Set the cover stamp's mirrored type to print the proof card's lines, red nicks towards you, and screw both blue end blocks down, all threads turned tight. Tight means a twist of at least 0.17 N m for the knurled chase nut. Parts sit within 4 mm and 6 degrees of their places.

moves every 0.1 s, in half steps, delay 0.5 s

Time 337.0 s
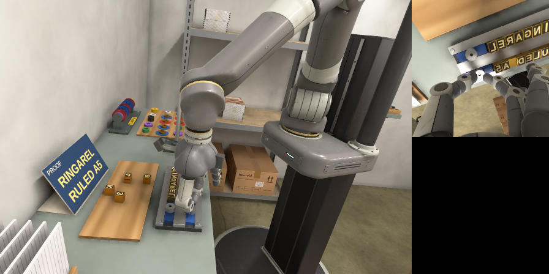C523 R504596382502600507524493597011t500482675i530604672m500516677r470604671e570463409

R500498500498394500500t500499500i500504497r500504496
R500500502498396500500i500505496r500502498
R500500502500400500500i500505496
R502500502500404500500i500504496r500501499
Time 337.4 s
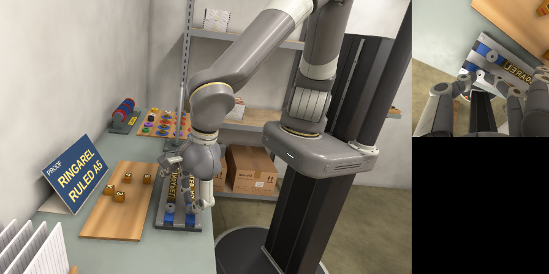C523 R504596382496600506440492579015t500480676i530617664m500518678r470618662e568459416

R500498500500406500500
R498498502500408500500i500504496
R500500502500408498500i500504496m500499500
R500502502500408498500t500503499i500502498m500494498r500498502
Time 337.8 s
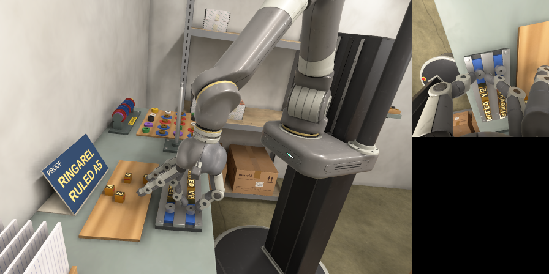C523 R504596382493600501401492510016t500479676i530621661m500519678r470624657e565457423

R498502502500410500500t500500501i500504496m500499500r500501500
R498500500500408500500t500503499i500503497m500496498r500498502
R500500500500406500500t500499500i500505495m500501500r500501500
R500500500500404500500t500503499i500504497m500496499r500498502
